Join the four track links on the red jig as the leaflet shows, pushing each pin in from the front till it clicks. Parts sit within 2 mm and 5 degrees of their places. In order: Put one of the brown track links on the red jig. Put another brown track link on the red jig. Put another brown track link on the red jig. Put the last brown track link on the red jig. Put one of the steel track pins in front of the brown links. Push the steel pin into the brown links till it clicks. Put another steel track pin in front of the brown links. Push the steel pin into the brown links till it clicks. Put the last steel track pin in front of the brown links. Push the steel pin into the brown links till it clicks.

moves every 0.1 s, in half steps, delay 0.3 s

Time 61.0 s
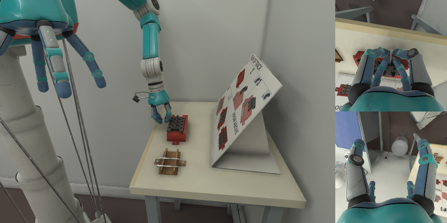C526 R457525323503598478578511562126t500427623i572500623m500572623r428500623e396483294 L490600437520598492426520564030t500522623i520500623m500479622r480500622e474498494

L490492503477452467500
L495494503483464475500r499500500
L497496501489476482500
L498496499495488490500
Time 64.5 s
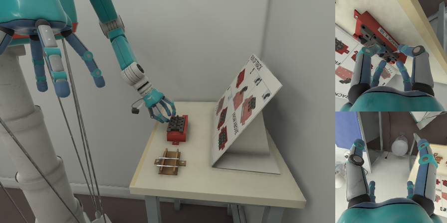C526 R457525323503598478578511562126t500427623i572500623m500572623r428500623e396483295 L496597435556582491419557514041t500529624i525500623m500474623r474500623e442511493

L520498498t500491497
L515498499t500492497
L513496498
hold
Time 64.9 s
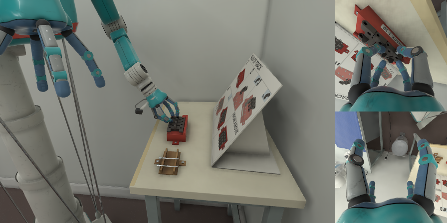C526 R457525323503598478578511562126t500427623i572500623m500572623r428500623e396483295 L500597435556582491419557514037t500525623i525500623m500474623r474500623e444511493

L513496498
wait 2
L500496500
L487494502t500495498i496500500m500504500r504500500
L477486492504506501500t500499500i495500500m500505500
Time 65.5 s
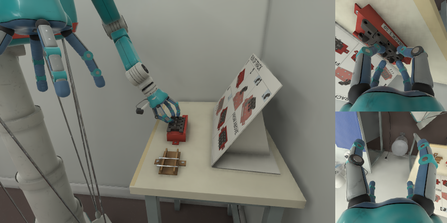C526 R457525323503598478578511562126t500427623i572500623m500572623r428500623e396483295 L500597435556583491418556514038t500526623i525500623m500474623r474500623e445511493

L474478478509514505500t500504501i495500500m500505500r505500500
L473474449514526513500t500499500i496500498m500505498r504500498e554500495
L477476418521538520500t500488496i484500492m500517492r516500493e587512474
L487484396523544525500t500496500i499500500m500501500r501500500
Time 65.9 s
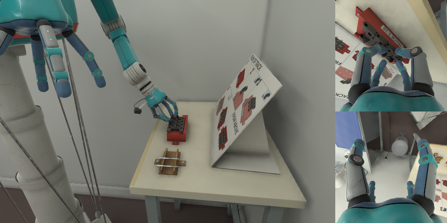C526 R457525323503598478578511562126t500427623i572500623m500572623r428500623e396483295 L497595433555583491419556518031t500522622i522500623m500478623r477500623e444510493

L494494386524544529500t500498500i495500499m500505499r505500499
L500496382523544533500t500493496i488500494m500512494r513500494
L504496383520544534500t500502501i505500502m500495502r496500502
L504498389518540536500t500503502
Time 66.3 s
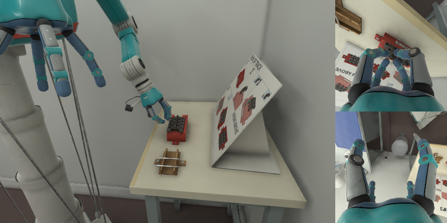C526 R457525323503598478578511562126t500427623i572500623m500572623r428500623e396483295 L492592415539592491421538548017t500517621i514500620m500486620r485500620e464516483

L504502402516536535500
L502516427509526529500
L501530454504516518500i502500501
L498532480501508509500
